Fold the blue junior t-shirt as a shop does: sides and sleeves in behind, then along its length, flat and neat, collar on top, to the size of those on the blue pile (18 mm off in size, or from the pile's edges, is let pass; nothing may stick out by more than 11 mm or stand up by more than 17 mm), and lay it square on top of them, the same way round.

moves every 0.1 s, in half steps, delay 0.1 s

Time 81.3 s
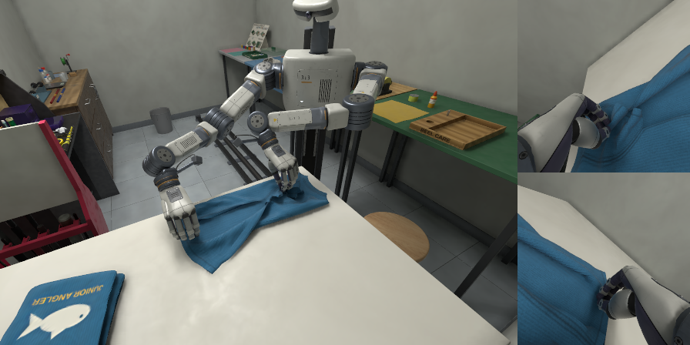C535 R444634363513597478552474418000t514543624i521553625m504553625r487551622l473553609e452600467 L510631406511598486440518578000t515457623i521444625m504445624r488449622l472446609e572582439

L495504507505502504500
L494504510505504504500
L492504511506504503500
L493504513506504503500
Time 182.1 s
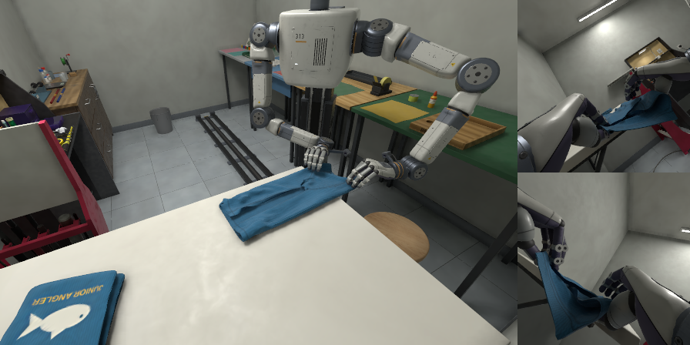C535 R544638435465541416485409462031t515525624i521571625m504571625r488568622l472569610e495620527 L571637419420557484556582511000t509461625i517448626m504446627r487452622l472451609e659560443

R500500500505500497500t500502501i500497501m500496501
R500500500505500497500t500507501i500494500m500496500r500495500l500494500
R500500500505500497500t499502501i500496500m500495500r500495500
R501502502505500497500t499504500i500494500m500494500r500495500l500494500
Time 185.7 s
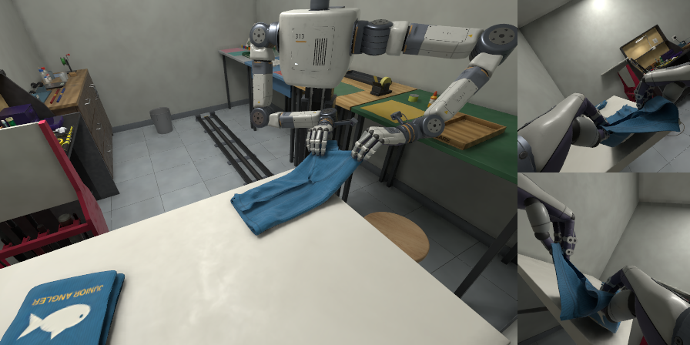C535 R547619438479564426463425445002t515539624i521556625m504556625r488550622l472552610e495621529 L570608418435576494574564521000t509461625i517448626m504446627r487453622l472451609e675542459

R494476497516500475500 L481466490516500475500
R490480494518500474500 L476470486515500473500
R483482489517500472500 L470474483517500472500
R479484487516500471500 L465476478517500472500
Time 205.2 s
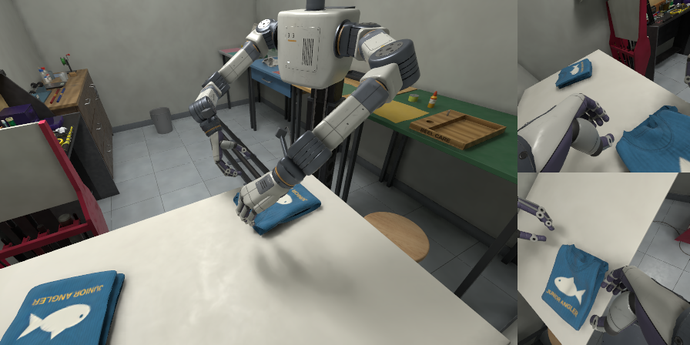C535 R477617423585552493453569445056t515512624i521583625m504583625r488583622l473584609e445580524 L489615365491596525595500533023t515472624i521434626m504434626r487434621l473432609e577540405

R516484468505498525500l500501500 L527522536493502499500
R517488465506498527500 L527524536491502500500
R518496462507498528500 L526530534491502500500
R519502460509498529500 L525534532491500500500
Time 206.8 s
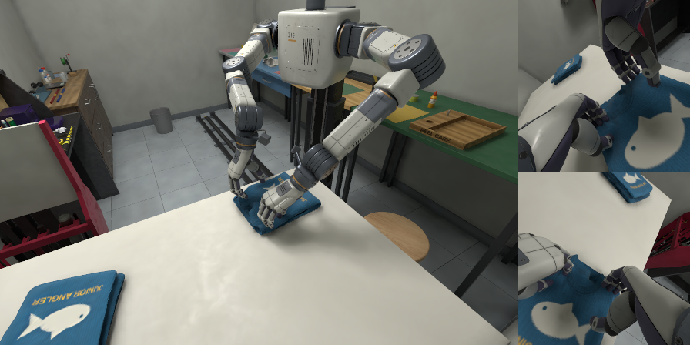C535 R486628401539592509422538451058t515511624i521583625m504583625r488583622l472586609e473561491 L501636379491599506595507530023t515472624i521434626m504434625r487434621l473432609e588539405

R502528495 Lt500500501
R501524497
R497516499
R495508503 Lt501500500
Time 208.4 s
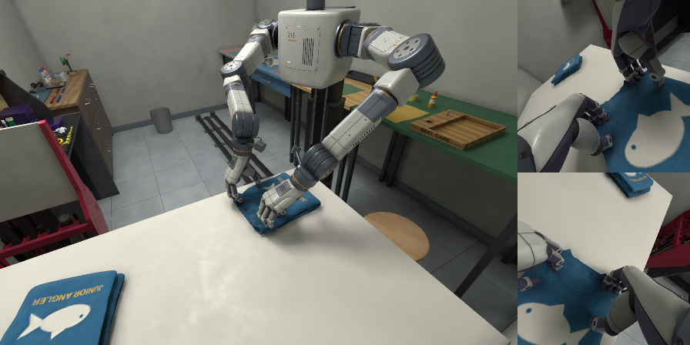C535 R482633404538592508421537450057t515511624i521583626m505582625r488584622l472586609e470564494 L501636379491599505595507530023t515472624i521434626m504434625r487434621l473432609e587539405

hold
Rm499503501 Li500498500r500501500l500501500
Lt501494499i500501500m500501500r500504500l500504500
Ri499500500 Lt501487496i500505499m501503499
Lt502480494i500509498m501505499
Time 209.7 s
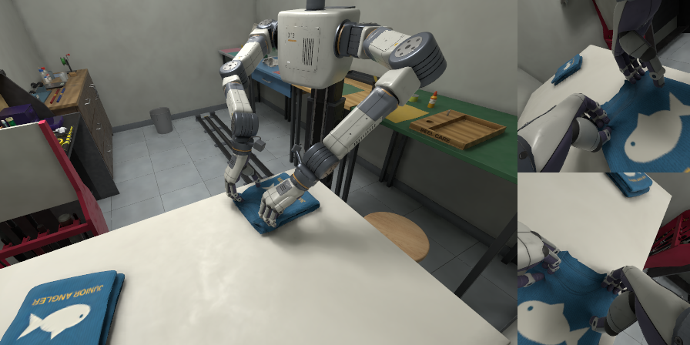C535 R482633404538592509421537451058t515511624i520583626m503584625r488584622l472586609e469564494 L501635378491599506595507530007t516461622i521439624m504439624r487441621l473439609e588538405

R503470501m501499500e487480501 L512450484i500499501r500501500
R501468502m501498500 L516448480t500502501l500501500
R502468503 L519448473t500508501i500496501m500496500r500492500l500493500
R498468505 L520450470i500497500
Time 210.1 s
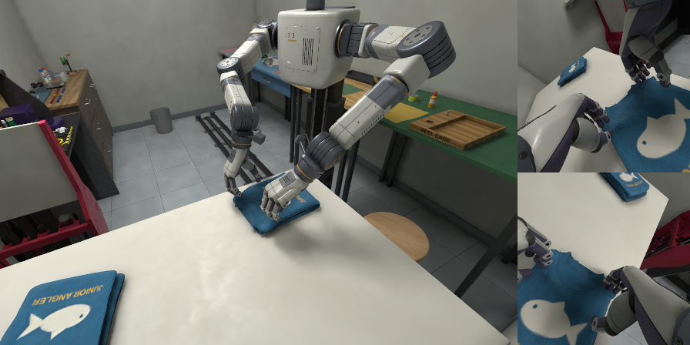C535 R482627405538592509421537451058t515511624i521583626m504584625r488584622l472586609e467561494 L504626375491599506595507530012t515465624i521437625m504438625r487442621l472440609e592533405

R499468507 L523454467l500493500
R499468507 L523456464t500502500
R499470507 L523460464
R499474507 L523464467
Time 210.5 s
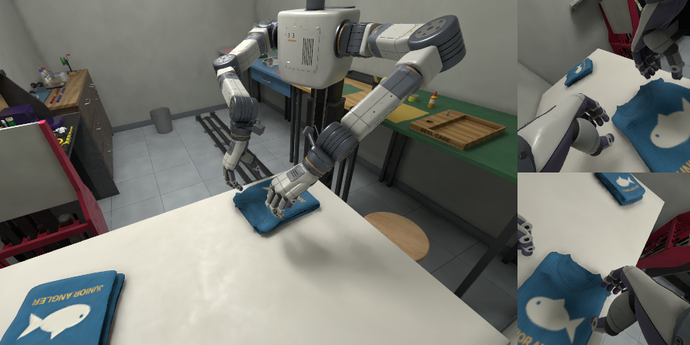C535 R482621406538592508421537451058t515511624i521583626m504583625r488584622l472586609e464559495 L508617369491599506595507530022t515472624i521435625m504435625r487434621l472432609e597530406

R499478507 L522472469
R499480507 L518476474
L512486484
R499494503 L505494493
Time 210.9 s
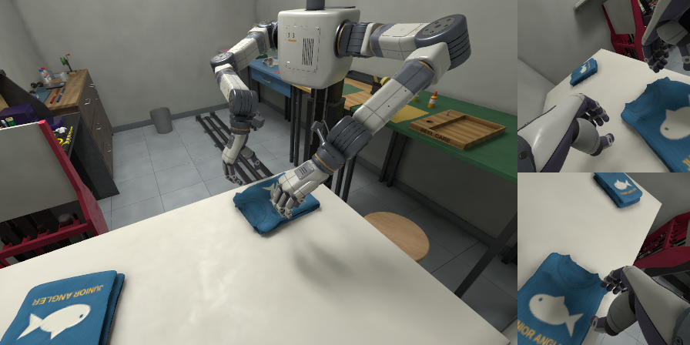C535 R482617407538592509421537451058t515511624i521583626m504583625r488584622l472586609e461557496 L512611364491599506595507530022t515472624i521434625m504435625r487433621l472432609e601530406

hold
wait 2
R498500501
hold
R497500502 B500500501
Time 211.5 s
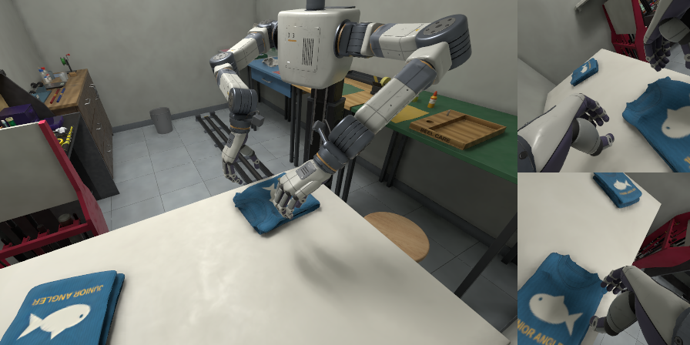C535 R482616407538592509421537451058t515511624i521583626m504583625r488584622l472586609e461556496 L512611363491599506595507530022t515472624i521434625m504435625r487433621l472432609e601530406

R497500502 B500500502
R495500503500502500500 B500500503
R493500504 B500500504
R493502504 B500500504
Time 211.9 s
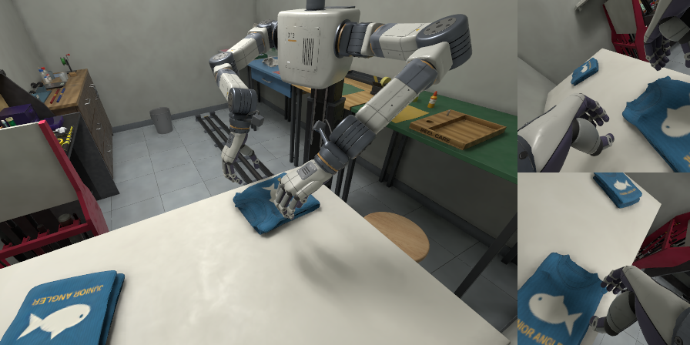C535 R481616407538592509421537451058t515511624i521583626m504583625r488584622l472586609e460557496 L513611363491599506595507531022t515472624i521434625m504435625r487433621l472432609e602530407

R491502505500502500500 B500500505
R490500506 B500500505
R486500508500504500500 B500500506
R484500509 B500500507
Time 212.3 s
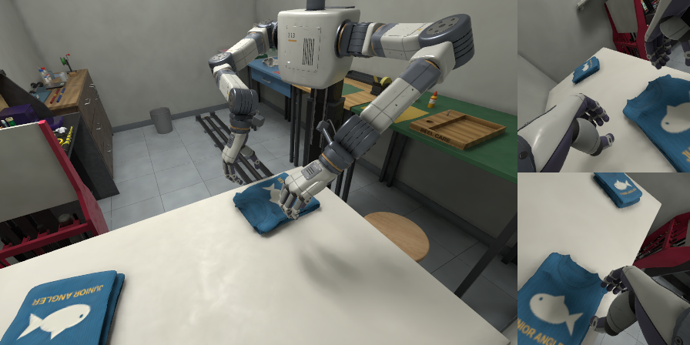C535 R482616407538592509421537451058t515511624i521583626m504583625r488584622l472586609e460557496 L515611362491599506594507532022t515472624i521434625m504435625r487433621l472432609e603530407

R484500509500504500500 B500500508
R484500509 B500500508
R483500510500504500500 B500500509
R481500511500504500500e483494510 B500500509
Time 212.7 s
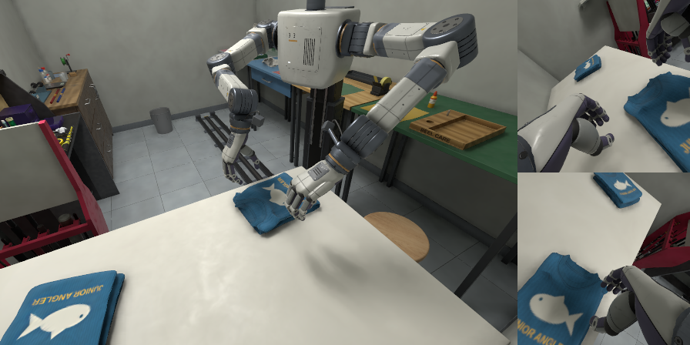C535 R482616407538592509421537451058t515511624i521583626m504583625r488584622l472586609e458557496 L519611362491599506594507534022t515472624i521434625m504435625r487433621l472432609e606530408

R480500513500504500500 B500500510
R477500513500504500500 B500500511
R478500514500504500500 B500500512
R476500514500506500500 B500500512
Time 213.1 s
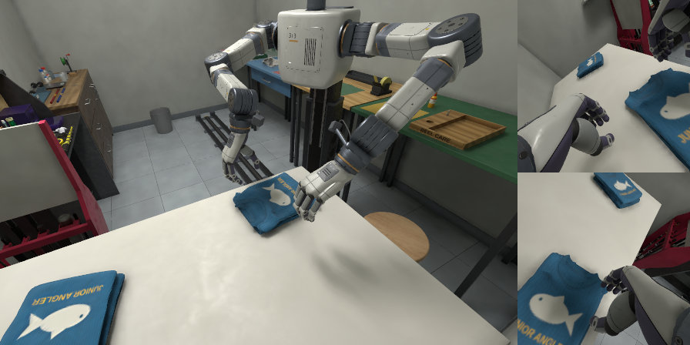C535 R482616407538592509422537450058t515511624i521583626m504583625r488584622l472586609e456556495 L524611361490599506593507537022t515472624i521434625m504435625r487433621l472432609e610530410

R474500515500506500500 B500500512
R473500517500506500500 B500500513
R471500518500506500500 B500500514
R471500518500506500500 B500500515
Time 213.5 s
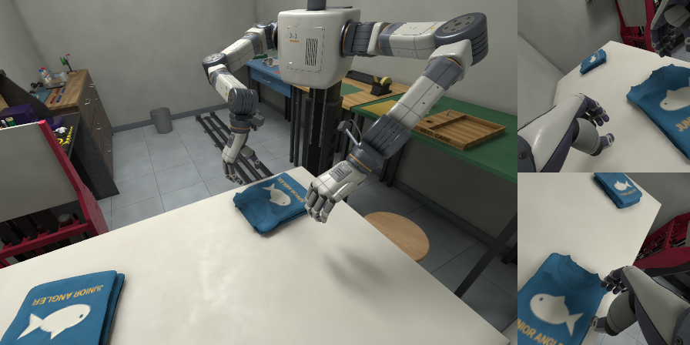C535 R482616407538592508421537450058t515511624i521583626m504583625r488584622l472586609e454557494 L531611359490599505591507540022t515472624i521434625m504435625r487433621l472432609e615530412

R470500517500506500500 B500500515
R469500518500506500500 B500500516
R467500519500508500500 B500500516
R465500519500508500500 B500500517
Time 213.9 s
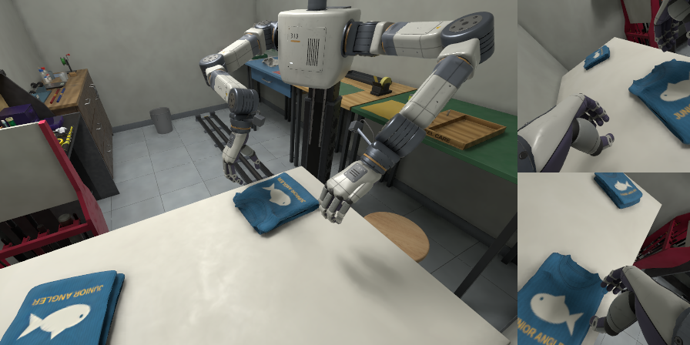C535 R482616407538592509422537450058t515511624i521583626m504583625r488584622l472586609e451557493 L539611358490599505590507544022t515472624i521434625m504435625r487433621l472432609e620530414

R465500519500508500500e474496519 B500500517
R464500522500508500500e472494520 B500500518
R463500523500508500500 B500500518
R463500523500508500500 B500500519
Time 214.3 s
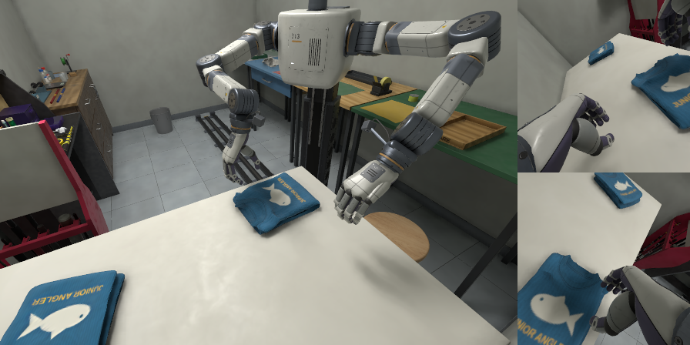C535 R482616407538592508421537450058t515511624i521583626m504583625r488584622l472586609e448557492 L548611358490599504587507548022t515472624i521434625m504435625r487433621l472432609e627530418

R461500524502508499500 B500500520
R461500524502508499500 B500500520
R458500523500508500500 B500500520
R458500523500508500500 B500500521
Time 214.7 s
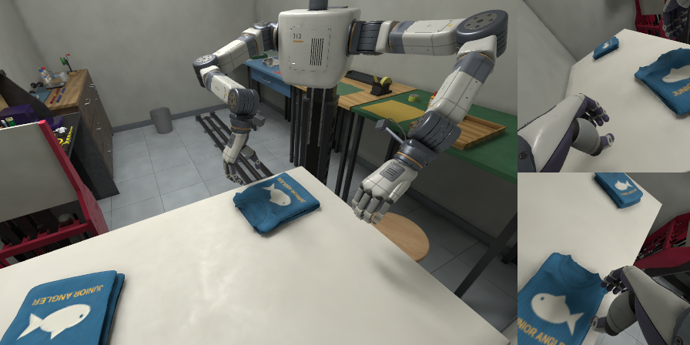C535 R482616407538592509422538450058t515511624i521583626m504583625r488584622l472586609e446557490 L558611357490599504584507553022t515472624i521434625m504435625r487433621l472432609e633530422

R456500524500510500500 B500500522
R456500527500510500500 B500500522
R456500527500510500500e466494530 B500500522
R454500528500510500500e466492530 B500500522
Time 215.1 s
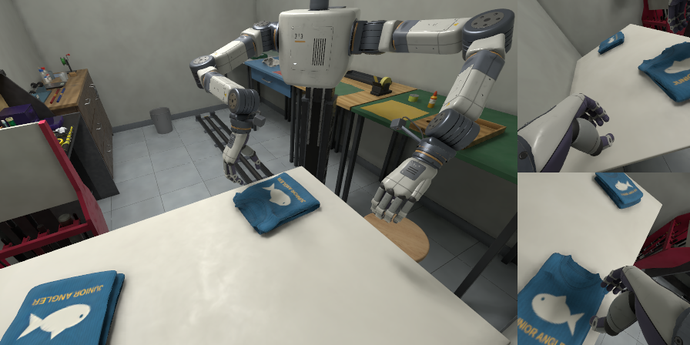C535 R483616407538592509422537450058t515511624i521583626m504583625r488584622l472586609e443557488 L569611358489599503581507558022t515472624i521434625m504435625r487433621l472432609e641530426

R456500527500510500500 B500500523
R454500528500510500500 B500500523
R452500529500510500500 B500500524
R452500529500510500500 B500500524
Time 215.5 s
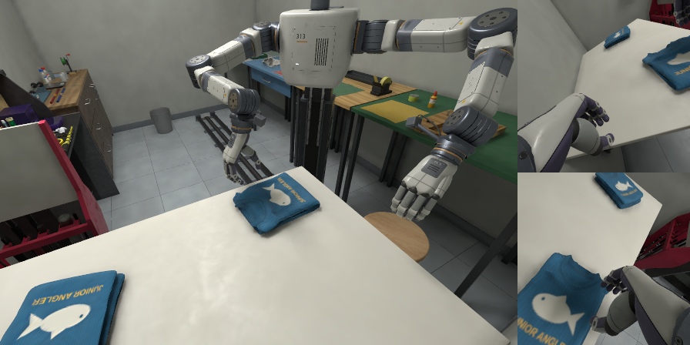C535 R483616407538592509422537450058t515511624i521583626m504583625r488584622l472586609e440557487 L581611359489599502577507563022t515472624i521434625m504435625r487433621l472432609e648530432

R452500529500510500500 B500500525
R450502530500510500500 B500500525
R448500529500510500500 B500500525
R448500529500512500500e467492535 B500500525
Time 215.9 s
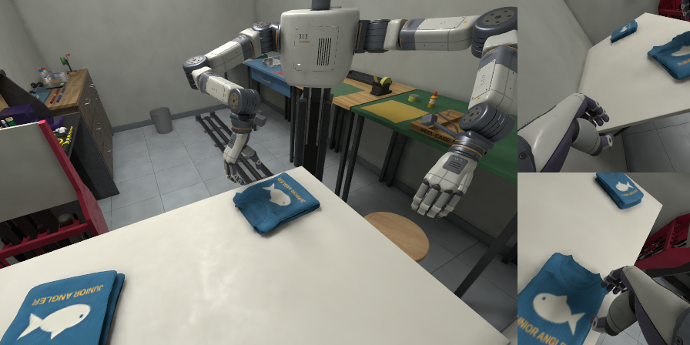C535 R483616407538592508422537450058t515511624i521583626m504583625r488584622l472586609e438557485 L594611361489599502572507569022t515472624i521434625m504435625r487433621l472432609e655530439

R450500530502512499500 B500500525
R449500531502512499500 B500500526
R447500532501510502500 B500500526
R447500532501510502500 B500500526
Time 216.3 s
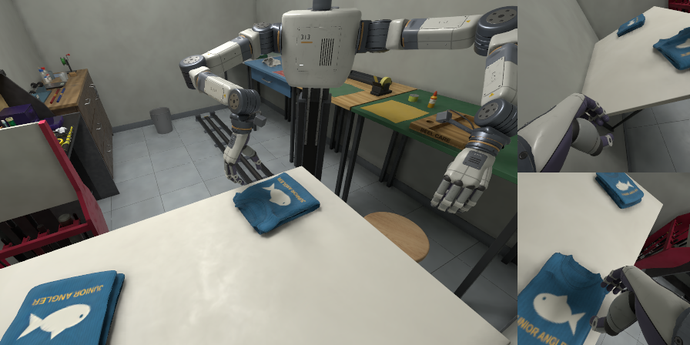C535 R483616406539592509422538450058t515511624i521583626m504583625r488584622l472586609e436556483 L607611364489599501567507574022t515472624i521434625m504435625r487433621l472432609e663530446

R447500532500510500500 B500500526
R449500531500512500500 B500500526
R447500532500512500500 B500500526
R447500532500512500500 B500500527
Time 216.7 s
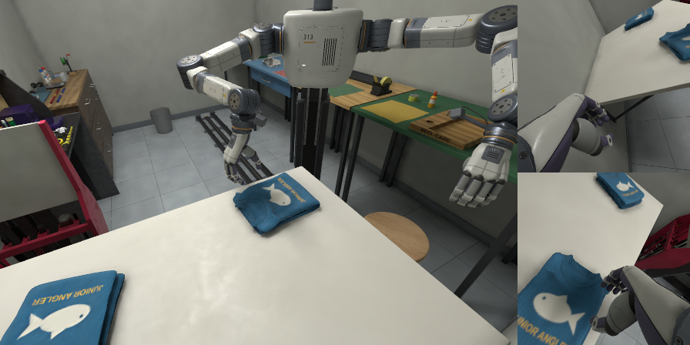C535 R483616406538592509422537450058t515511624i521583626m504583625r488584622l472586609e434555481 L620611368489599500561507579022t515472624i521434625m504435625r487433621l472432609e670530454

R446500530500512500500e467488544 B500500527
R447500532500512500500 B500500527
R447500532500512500500 B500500527
R445500533500510500500 B500500527
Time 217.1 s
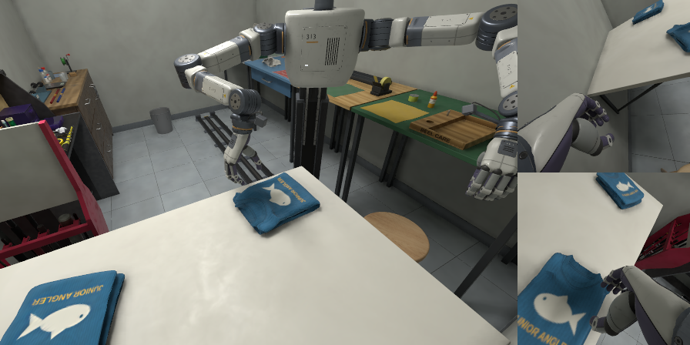C535 R483616406538592509422537450058t515511624i521583626m504583625r488584622l472586609e432554479 L633611374489599499555507583022t515472624i521434625m504435625r487433621l472432609e676530463

R444500531500512500500 B500500527
R444500531500512500500 B500500527
R447500532500512500500 B500500527
R445500533500512500500 B500500527
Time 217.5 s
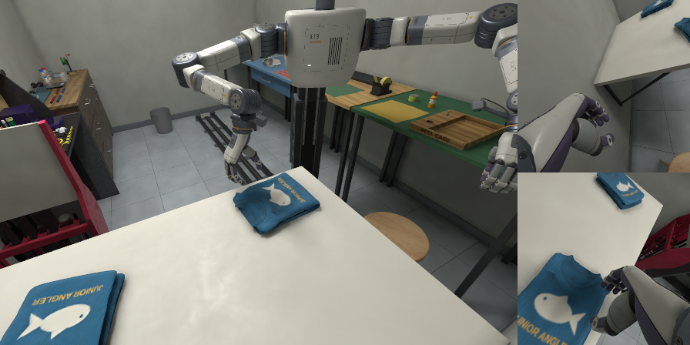C535 R484616406538592509422537450058t515511624i521583626m504583625r488584622l472586609e431553478 L646611380489599498549507587022t515472624i521434625m504435625r487433621l472432609e682530473

R445500533500512500500 B500500527
R445500533500512500500 B500500527
R447500532500510500500 B500500526
R446500530500510500500 B500500527
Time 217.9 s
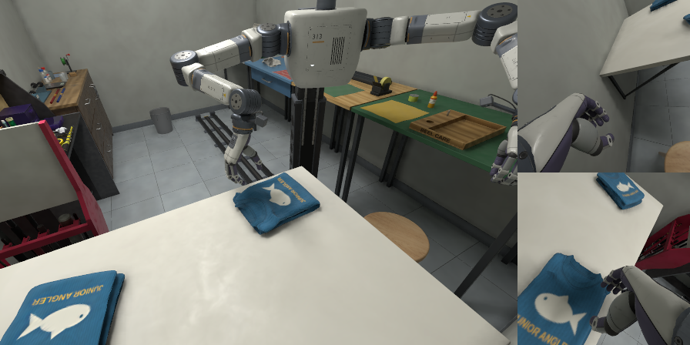C535 R484616406538592509422537449058t515511624i521583626m504583625r488584622l472586609e430551477 L658611388489599497542507591022t515472624i521434625m504435625r487433621l472432609e687530483

R446500530502512499500 B500500527
R447500532502512499500 B500500527
R447500532501512502500 B500500526
R447500532501510502500 B500500526
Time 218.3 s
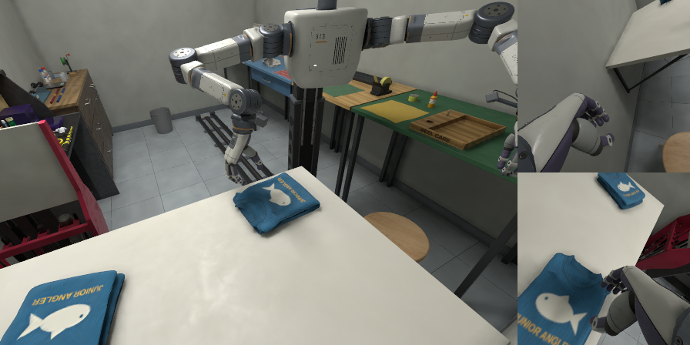C535 R484616406539592509422538449058t515511624i521583626m504583625r488584622l472586609e430548476 L670611396489599497534507594022t515472624i521434625m504435625r487433621l472432609e691530493

R448500529500512500500 B500500526
R449500531500512500500 B500500526
R449502531500512500500 B500500525
R449500531500510500500 B500500525
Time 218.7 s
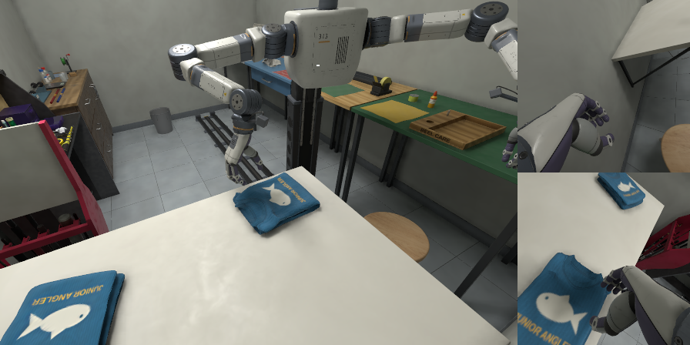C535 R484616406538592509422537449058t515511624i521583626m504583625r488584622l472586609e430545475 L681611405490599496527507596022t515472624i521434625m504435625r487433621l472432609e694530503

R448500529500510500500 B500500525
R449500528500510500500 B500500525
R449500528500510500500 B500500525
R452500529500510500500 B500500524
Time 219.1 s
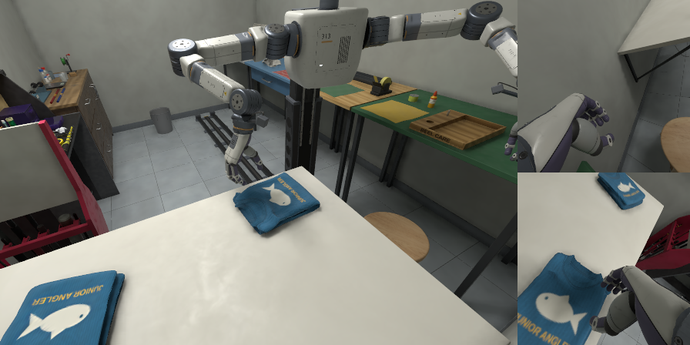C535 R484616406538592509422537449058t515511624i521583626m504583625r488584622l472586609e431541474 L690611414490599495520507598022t515472624i521434625m504435625r487433621l472432609e696530513

R452500529500510500500 B500500524
R452500529500510500500 B500500524
R453500526500510500500 B500500523
R453500526500510500500 B500500523
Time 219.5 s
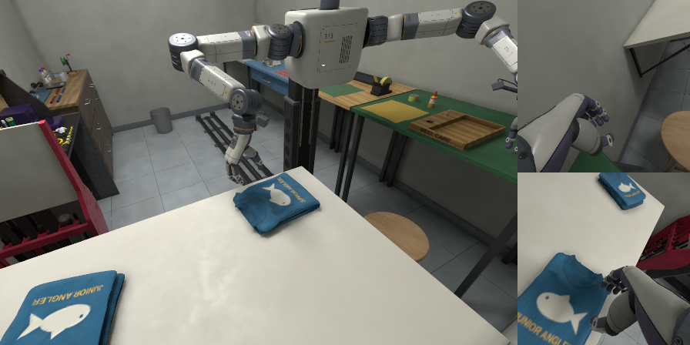C535 R484616406538592509423537449058t515511624i521583626m504583625r488584622l472586609e432537473 L699611423490599494514507599022t515472624i521434625m504435625r487433621l472432609e698530522

R455500525500510500500e486488540 B500500522
R455500525500510500500 B500500522
R456500524500510500500 B500500522
R457500526500510500500 B500500522
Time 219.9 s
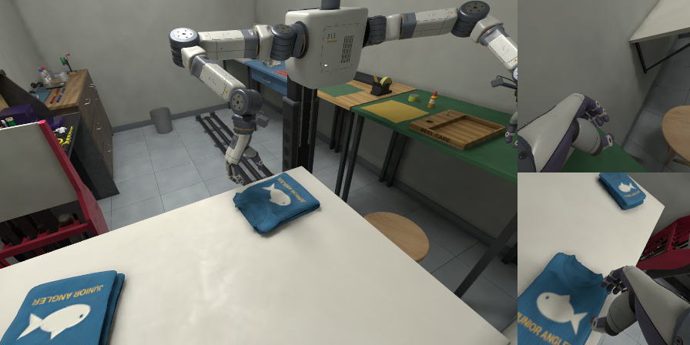C535 R485616406538592509423537449058t515511624i521583626m504583625r488584622l472586609e434534473 L706611433491599494507507600022t515472624i521434625m504435625r487433621l472432609e699530531

R457500526500510500500 B500500521
R458500523500508500500 B500500520
R458500523501508502500 B500500519
R462500521500508500500 B500500519
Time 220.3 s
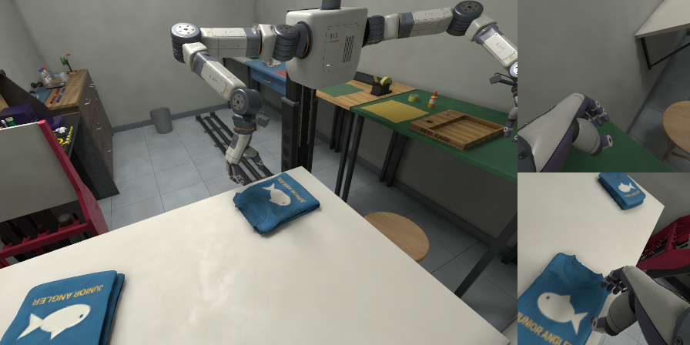C535 R485616406538592509423537449058t515511624i521583626m504583625r488584622l472586609e436531473 L712611442491599493501507600022t515472624i521434625m504435625r487433621l472432609e699530540

R462500521500508500500 B500500519
R462500521500508500500 B500500519
R463500520500508500500 B500500518
R465500519500508500500 B500500517
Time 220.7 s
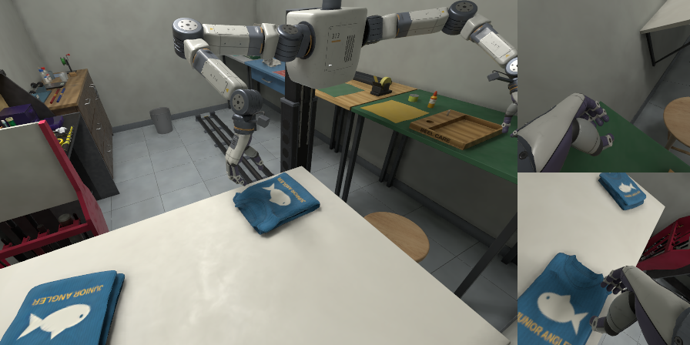C535 R485616405538592509423537448058t515511624i521583626m504583625r488584622l472586609e438527473 L717611451492599493496507600022t515472624i521434625m504435625r487433621l472432609e699530548

R465500519500508500500 B500500517
R467500519500506500500 B500500516
R469500518500506500500 B500500516
R470500517500506500500 B500500515
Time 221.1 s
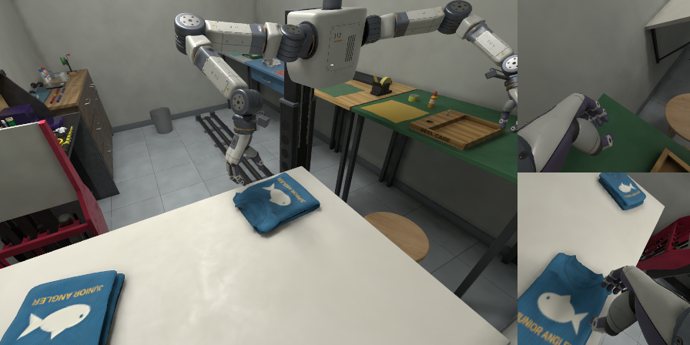C535 R485616405538592509423537449058t515511624i521583626m504583625r488584622l472586609e440524472 L722611458492599492491507599022t515472624i521434625m504435625r487433621l472432609e699530555

R471500518500506500500 B500500514
R470500517500506500500 B500500514
R472500516500506500500 B500500513
R474500515500506500500 B500500513
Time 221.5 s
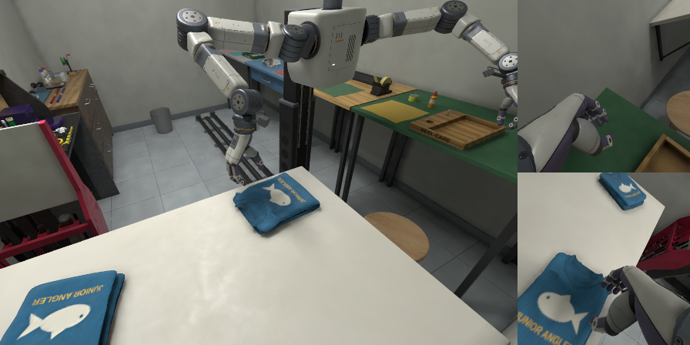C535 R485616406538592509423537448058t515511624i521583626m504583625r488584622l472586609e442522472 L725611465492599492487507599022t515472624i521434625m504435625r487433621l472432609e698530561

R476500514501506502500 B500500512
R477500513500506500500 B500500511
R479500512e496498521 B500500511
R479500512502504499500 B500500510
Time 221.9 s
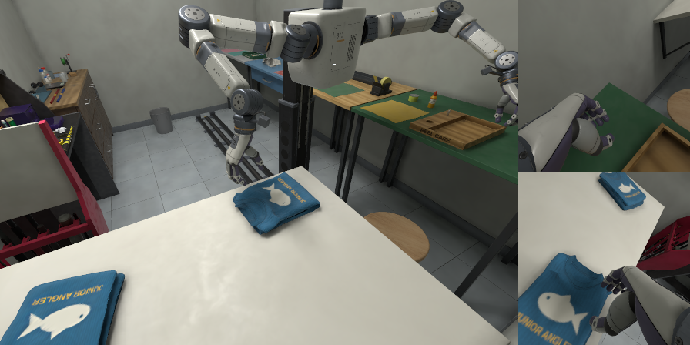C535 R485616405538592509423537449058t515511624i521583626m504583625r488584622l472586609e444520472 L728611471493599492483507598022t515472624i521434625m504435625r487433621l472432609e697530566

R481500511500504500500 B500500509
R481500511 B500500509
R484500509500504500500 B500500508
R486500508 B500500507
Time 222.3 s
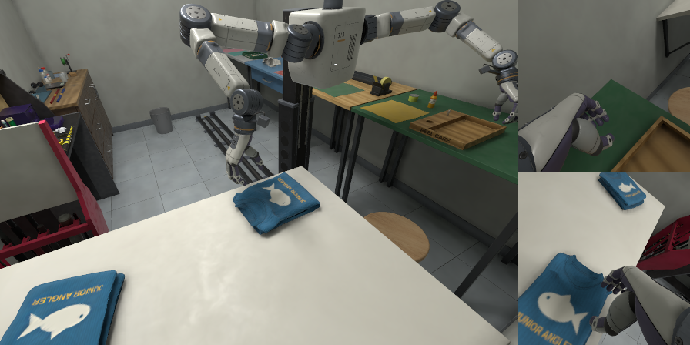C535 R485616406538592509423537448058t515511624i521583626m504583625r488584622l472586609e445519472 L729611476493599492480507598022t515472624i521434625m504435625r487433621l472432609e696530569

R486500508500504500500 B500500506
R488500507 B500500506
R490500506500502500500 B500500506
R491500505 B500500505
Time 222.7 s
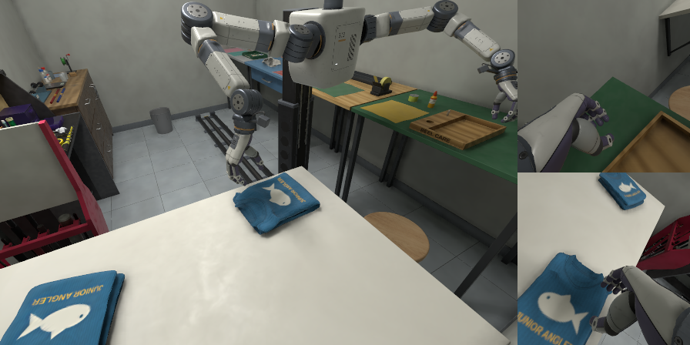C535 R485616406538592509423537449058t515511624i521583626m504583625r488584622l472586609e446518472 L731611479493599491479507597022t515472624i521434625m504435625r487433621l472432609e696530572

R491500505500502500500 B500500504
R493500504 B500500503
R495500503 B500500503
R497500502
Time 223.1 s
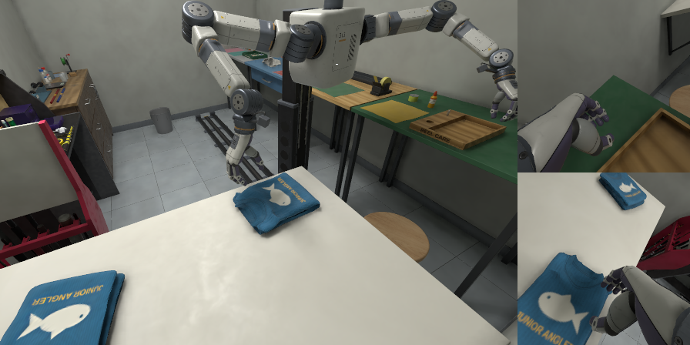C535 R485616405538592509423537449058t515511624i521583626m504583625r488584622l472586609e447518472 L731611482493599491477507597022t515472624i521434625m504435625r487433621l472432609e695530574

hold
R498500501
hold
hold
Rt500499500i500501499m500501500r500501500l500501500 L497498499
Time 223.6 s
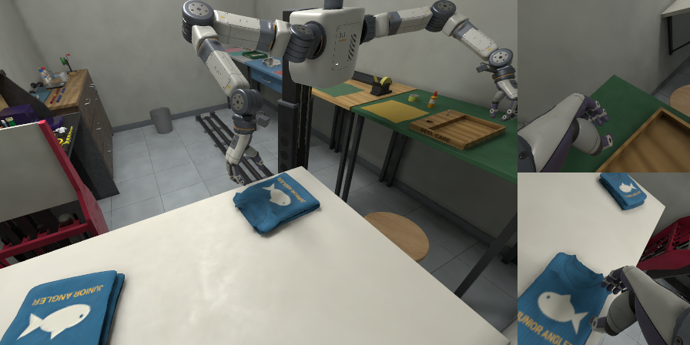C535 R485616406538592509423537448058t515511624i521583626m504583625r488584622l472586609e447517473 L732611482493599491477507597022t515472624i521434625m504435625r487433621l472432609e695530574

Rt500492500i500508499m500507500r500507500l500506499 L487482493498504501500
Rl500506499 L475466489497506499500
Ri500506500r500506500 L465452483496508500500
Rl500502500 L459448479496510500500
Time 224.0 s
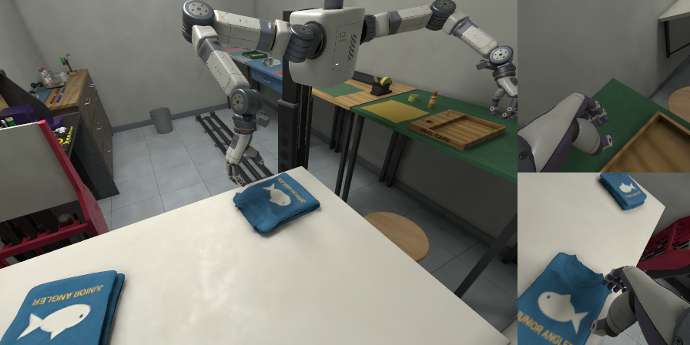C535 R485616406538592509423537448071t515504624i521590625m504589625r488590622l472592608e447517473 L729607481493599490479508598022t515472624i521434625m504435625r487433621l472432609e695528575

L453444478496510500500
L451444477496512500500
L446444477496512500500
L442444475496512500500
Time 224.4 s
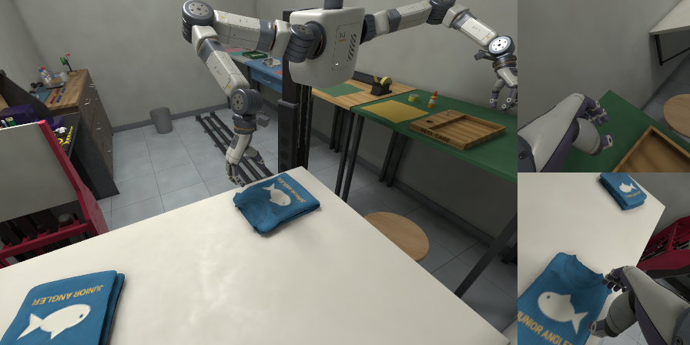C535 R485616406538592509423537448073t515503624i521591625m504590625r488591622l472592608e447517473 L720597476492599488486511598022t515472624i521434625m504435625r487433621l472432609e694523577

L439442472496512500500
L435442470496512500500
L431442470496514500500
L428444469494514501500
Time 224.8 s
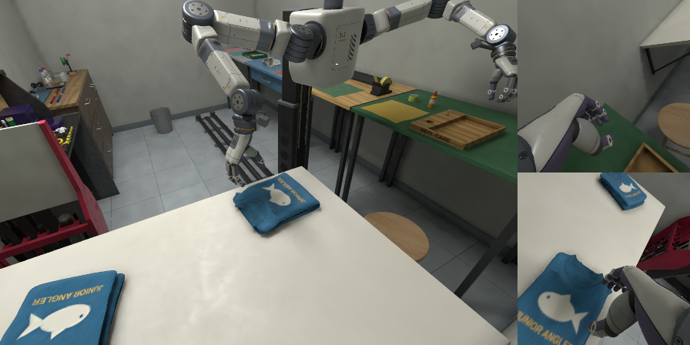C535 R485616406538592509423537448073t515503624i521591625m504590625r488591622l472591608e447517473 L708586471492599486494514599022t515472624i521434625m504435625r487433621l472432609e693517577

L425442468494514501500
L422444468494514501500
L418444468494514501500
L417446466494516501500
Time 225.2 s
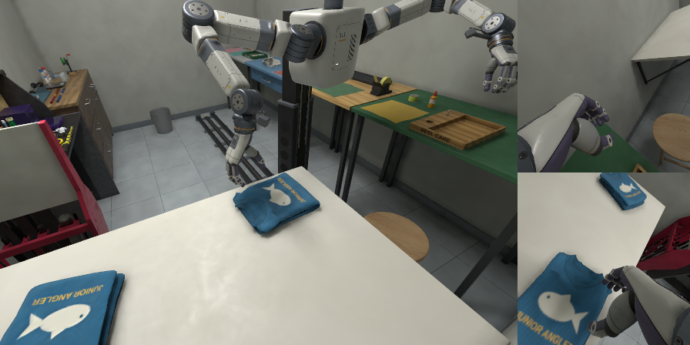C535 R485616406538592509423537448073t515503624i521591625m504590625r488591622l472591608e447517473 L694575465490598483503518598022t515472624i521434625m504435625r487433621l472432609e691511575

L413444464494516501500
L412446465494516501500
L411448463494514501500
L409450464494516501500
